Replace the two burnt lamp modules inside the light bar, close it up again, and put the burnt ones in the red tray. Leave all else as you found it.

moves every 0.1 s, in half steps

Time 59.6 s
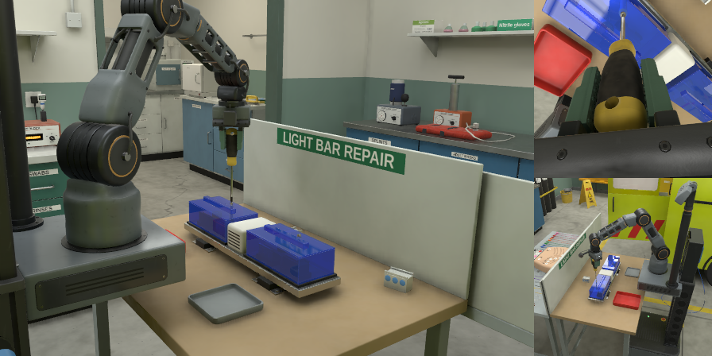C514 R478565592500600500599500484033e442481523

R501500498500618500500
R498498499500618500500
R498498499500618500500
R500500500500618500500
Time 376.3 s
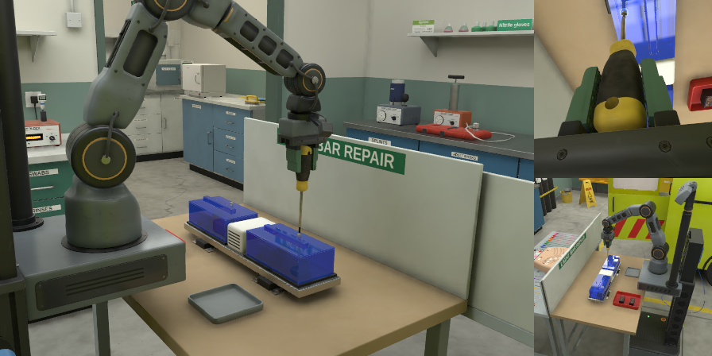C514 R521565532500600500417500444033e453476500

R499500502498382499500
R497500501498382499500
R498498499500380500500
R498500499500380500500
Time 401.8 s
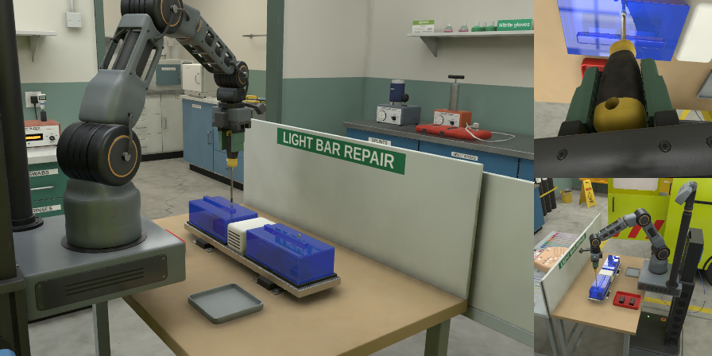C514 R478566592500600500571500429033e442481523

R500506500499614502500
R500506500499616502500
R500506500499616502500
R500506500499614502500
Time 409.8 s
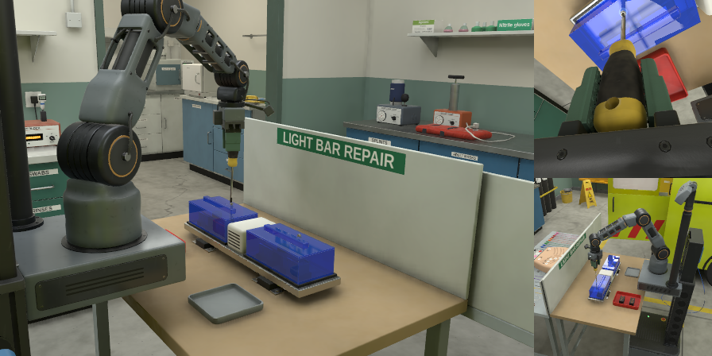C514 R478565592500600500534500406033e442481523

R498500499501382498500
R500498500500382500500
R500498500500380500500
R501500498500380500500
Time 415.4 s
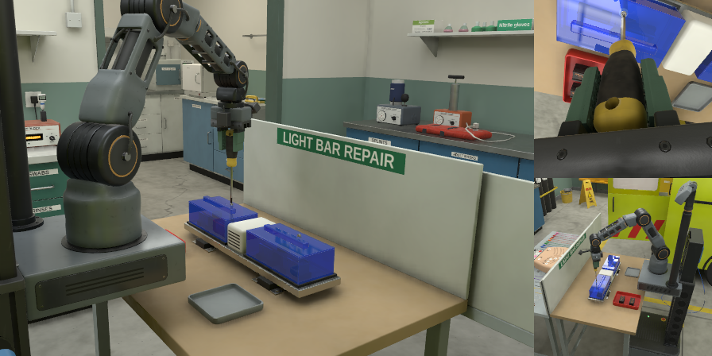C514 R478565592500600500594500466033e442481523

R501498498500380500500
R501498498500382500500
R500500500500382500500
R500500500501380498500
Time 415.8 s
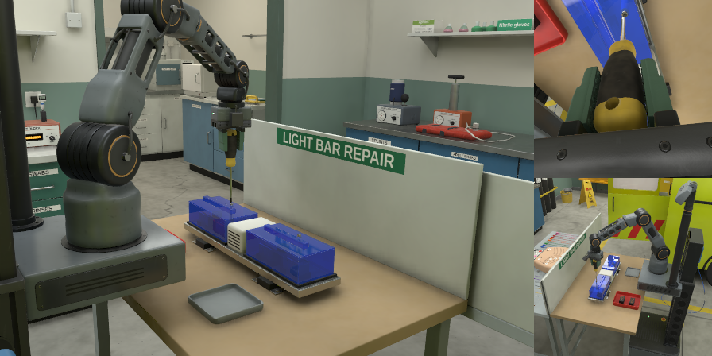C514 R478565592500600500586500551033e442481523

R500500500501380498500
R501498498501382498500
R501500498500390500500
R501504498500430500500
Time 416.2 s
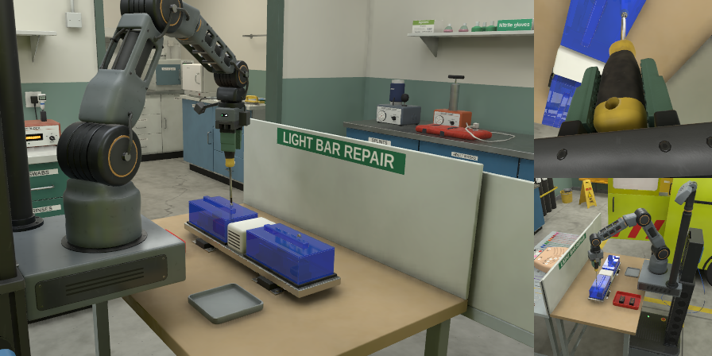C514 R478565592500600500522500597033e442481523

R500510500500482500500
R500508500500544500500
R500506500499592502500
R500506500499614502500
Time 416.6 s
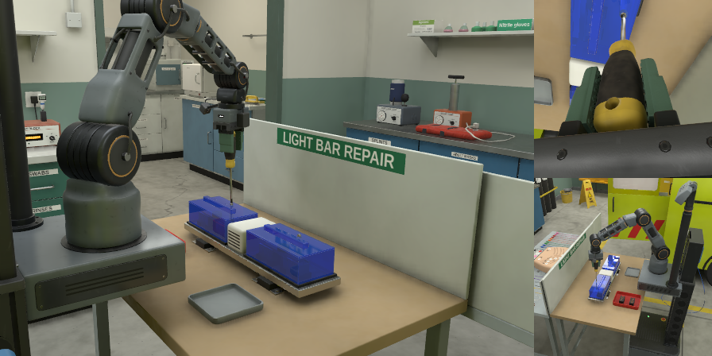C514 R478566592500600501558500581033e442481523

R498506499499618502500
R498506499499620502500
R500506500499622502500
R500506500499622502500
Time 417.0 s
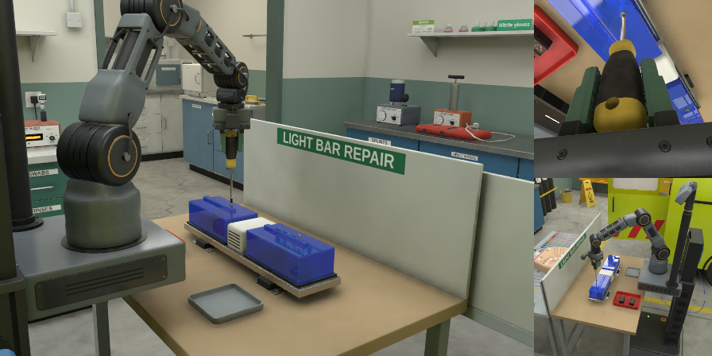C514 R478566592500600501600500508033e442481523

R500506500499620502500
R500506500499620502500
R500506500499620502500
R500506500499620502500
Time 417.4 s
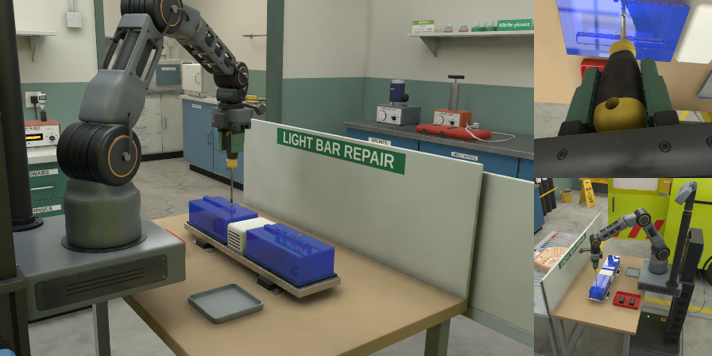C514 R478566592500600501578500437033e442481523

R500506500499620502500
R500506500499620502500
R500506500499620502500
R500506500499620502500
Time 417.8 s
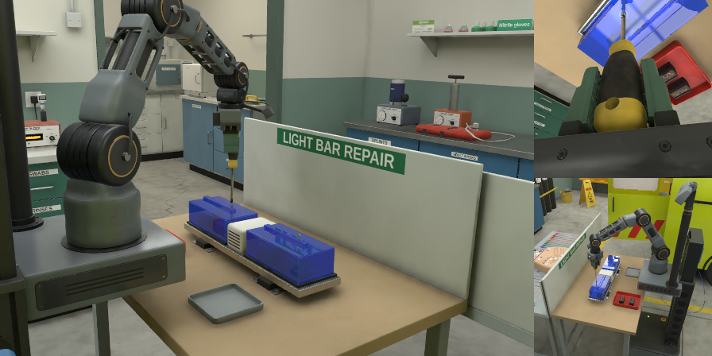C514 R478566592501600500491500400033e443481523

R500506500499622502500
R501506498499622502500
R501506498501620503500
R499506497501620503500
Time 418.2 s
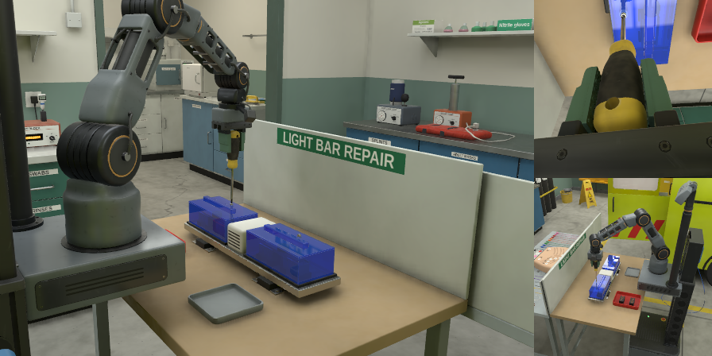C514 R478566592500600500418500443033e443481523

R498506499499620502500
R498506499499620502500
R500506500499612502500
R500506500499572502500
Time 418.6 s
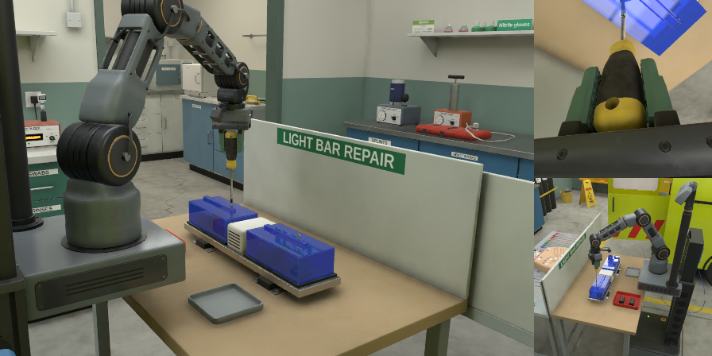C514 R478566592500600500402500519033e443481523

R500506500499528502500
hold
R498506499500502500500
hold
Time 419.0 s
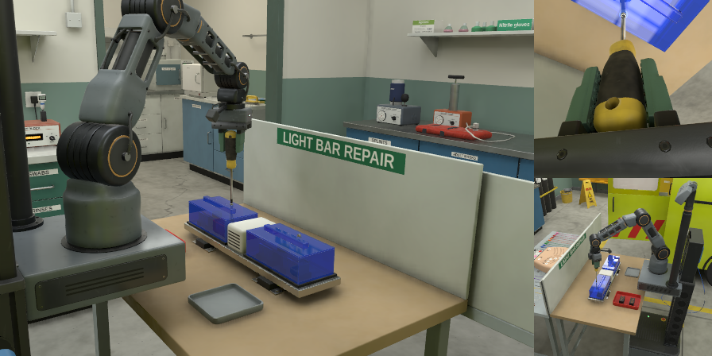C514 R478566592500600500403500525033e443481523

hold
R500500500499504502500
R500496500499500502500
R500494500500458500500
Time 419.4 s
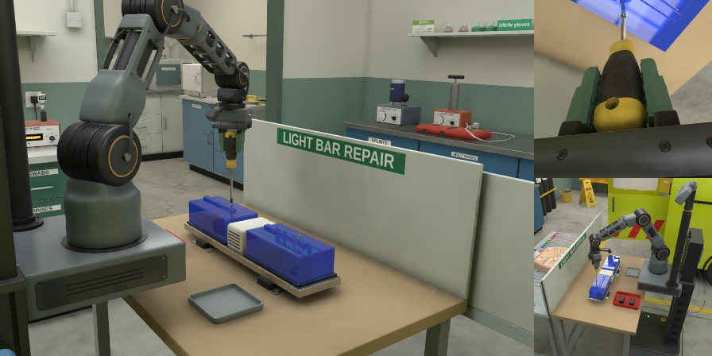C514 R478566592500600500403500525033e443481523

R498496499500410500500
R500498500500386500500
R499500502500382500500
R500500500500382500500
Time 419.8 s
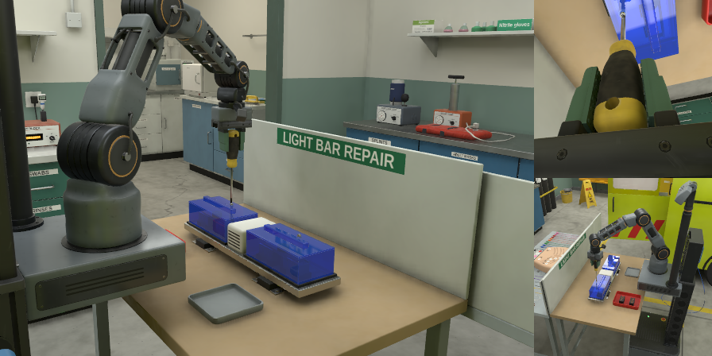C514 R478566592500600500418500443033e443481523

R500500500500382500500
R500498500500380500500
R498498499500380500500
R498500499500382500500
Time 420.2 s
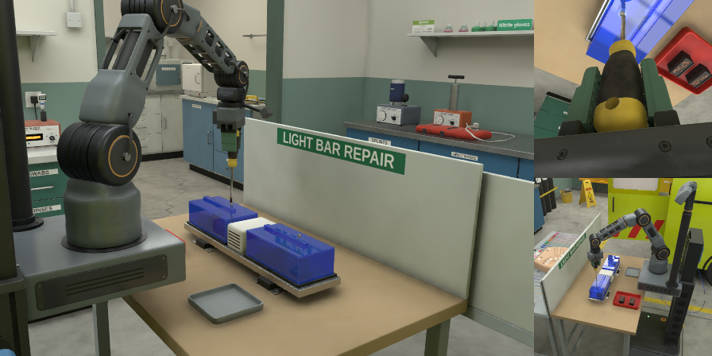C514 R478565592500600500481500402033e442481523

R500500500500382500500
R500500500500380500500
R500500500501380498500
R498500499501382498500
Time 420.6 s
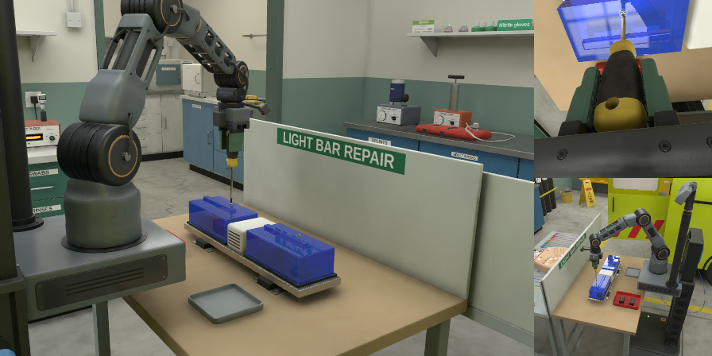C514 R478565592500600500571500430033e442481523

R498498499500382500500
R501498498500380500500
R501500498500380500500
R501500498500382500500
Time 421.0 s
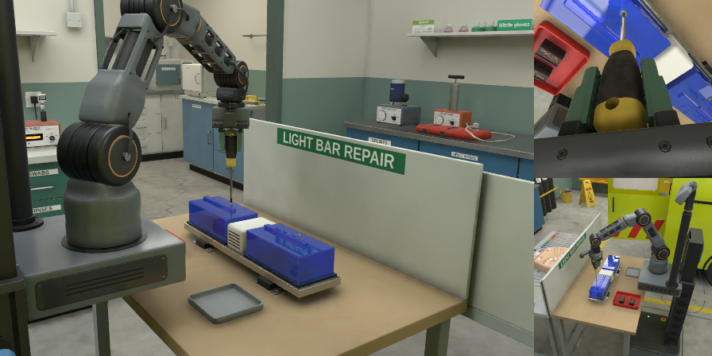C514 R478565592500600500600500510033e442481523

R500500500500382500500
R500500500500382500500
R501500498501380498500
R501500498501380498500
